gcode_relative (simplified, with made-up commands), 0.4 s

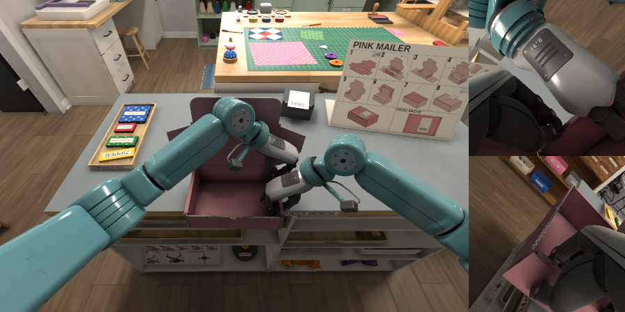R 418 -111 839, 1 -3 -100, 5 100 -3, 4, tips 17 37 123, 23 55 125, 4 56 125. L 489 -116 890, 7 -7 -100, 0 100 -7, 0, tips 15 -43 123, 22 -52 126, 4 -51 124. Base. Head 0 48. Camera 158 0 1331, 67 0 -74, 0 -100 0

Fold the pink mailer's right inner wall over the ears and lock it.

T1 G91 G1 X0.4 Y-0.2 Z-2.6 A-5.3 B0.3 C0.9 S0.0
T2 G91 G1 X-0.5 Y2.5 Z-13.1
T2 M100 (thumb) 0.0 -1.1 -0.1
T2 M100 (middle) 0.0 1.1 0.1
